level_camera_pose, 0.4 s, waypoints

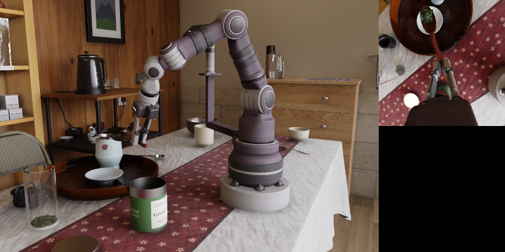R -123 179 790, -26 89 37, 81 -1 58, 8. Camera 339, 0 19 98, 100 0 0
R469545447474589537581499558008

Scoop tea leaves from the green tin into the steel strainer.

R455545464479589541590501543000
